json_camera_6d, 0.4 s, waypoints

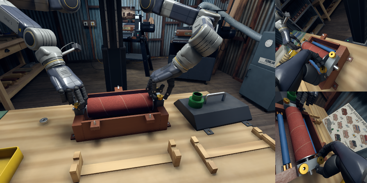R -210 45 506, -1 87 49, 79 31 -54, 26, tips 14 25 124, 24 66 126, 6 67 126, -10 41 61, -22 40 55. L 86 15 548, 0 88 48, 96 13 -24, 24, tips 15 -27 124, 24 -67 125, 6 -66 125, -10 -40 65, -22 -39 60. Base. Camera 397, 0 -88 -48
{"right": {"position": [-0.210, 0.045, 0.506], "rotation": [0.617, -0.376, 0.691, 0.787, 0.307, -0.536], "gripper": 0.026, "thumb": [0.014, 0.025, 0.124], "index": [0.024, 0.066, 0.126], "middle": [0.006, 0.067, 0.126], "ring": [-0.010, 0.041, 0.061], "little": [-0.022, 0.040, 0.055]}, "left": {"position": [0.086, 0.015, 0.548], "rotation": [0.274, -0.462, 0.844, 0.962, 0.131, -0.240], "gripper": 0.024, "thumb": [0.015, -0.027, 0.124], "index": [0.024, -0.067, 0.125], "middle": [0.006, -0.066, 0.125], "ring": [-0.010, -0.040, 0.065], "little": [-0.022, -0.039, 0.060]}, "base": [0.000, 0.000, 0.000]}

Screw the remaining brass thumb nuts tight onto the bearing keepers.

{"right": {"position": [-0.210, 0.044, 0.503], "rotation": [0.420, -0.435, 0.797, 0.908, 0.203, -0.367], "gripper": 0.020, "thumb": [0.015, 0.031, 0.124], "index": [0.024, 0.066, 0.125], "middle": [0.006, 0.067, 0.125], "ring": [-0.010, 0.040, 0.066], "little": [-0.021, 0.039, 0.060]}, "left": {"position": [0.086, 0.015, 0.549], "rotation": [0.043, -0.483, 0.874, 0.999, 0.020, -0.038], "gripper": 0.006, "thumb": [0.016, -0.037, 0.123], "index": [0.023, -0.062, 0.124], "middle": [0.006, -0.060, 0.124], "ring": [-0.010, -0.040, 0.065], "little": [-0.021, -0.039, 0.059]}, "base": [0.000, 0.000, 0.000]}
